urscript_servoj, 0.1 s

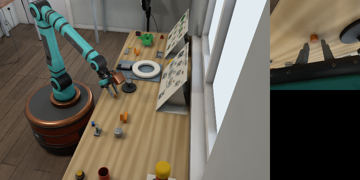R joints 47 -6 124 0 30 0, 473 -448 30, 36 -40 -84, 73 68 0, 34. Camera 426 -1577 1029, 12 75 -65, 99 -16 0
servoj([0.8271, -0.1092, 2.1651, -0.0008, 0.5161, -0.0066])
rq_move(176)

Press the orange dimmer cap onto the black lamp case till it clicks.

servoj([0.8255, -0.1002, 2.1811, -0.0026, 0.4909, -0.0034])
